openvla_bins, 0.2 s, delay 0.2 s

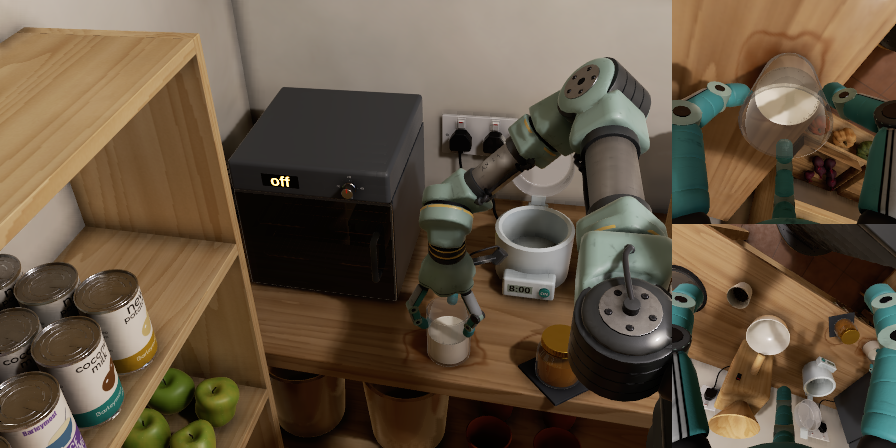R 625 0 905, 9 80 59, -96 -10 28, 142, tips 0 -82 147, 71 41 147, -71 41 147. L 191 159 1306, 9 76 65, 68 43 -60, 69, tips 0 45 146, 37 -20 146, -35 -20 146. Camera 1866, -9 -80 -59

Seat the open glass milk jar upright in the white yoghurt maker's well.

128 128 128 128 128 128 255 128 128 128 128 128 128 128 128 128 128 125 125 128 128 128 97 128 128 128 128 128 128 128 128 128
